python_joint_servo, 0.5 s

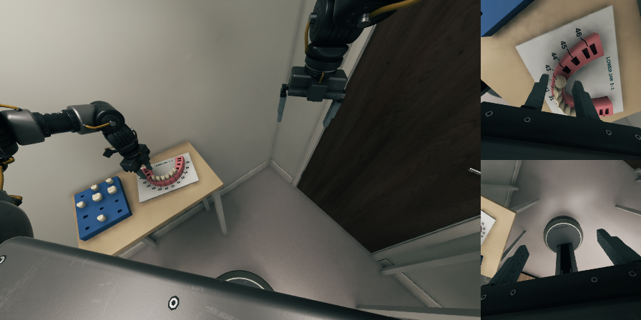R joints 144 -1 -143 96 -32 49 -173, 520 -85 422, 0 0 -100, 0 -100 0, 110. L joints 88 61 -111 93 -67 -2 33, 474 488 101, 0 0 -100, 100 4 0, 39. Torso joints 869. Base. Camera 125 13 699, 63 11 -77, 18 -98 0
right.servo_j([2.522, -0.018, -2.488, 1.683, -0.550, 0.858, -3.011])
right.gripper.move(0.110)
left.servo_j([1.543, 1.067, -1.942, 1.615, -1.175, -0.030, 0.581])
left.gripper.move(0.039)
torso.move(0.869)
base.move(0.000, 0.000, 0.000)

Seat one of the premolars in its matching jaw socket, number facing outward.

right.servo_j([2.521, -0.018, -2.488, 1.684, -0.550, 0.856, -3.011])
left.servo_j([1.504, 1.170, -1.889, 1.481, -1.190, 0.014, 1.262])
